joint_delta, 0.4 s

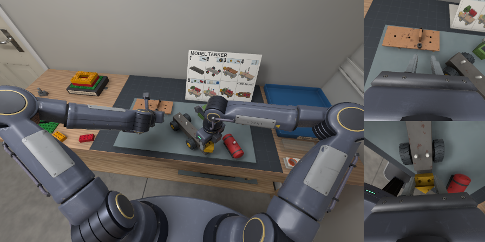R joints 20 56 67 110 113 -79 33, 394 -58 906, 0 0 -100, 70 -71 0, 47. L joints 40 41 54 125 53 -49 99, 526 197 916, 73 1 -68, 2 -100 0, 33. Torso joints 495. Base. Camera 47 10 1501, 61 8 -79, 12 -99 0

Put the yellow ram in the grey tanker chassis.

R499504497498497501495490 B500500500
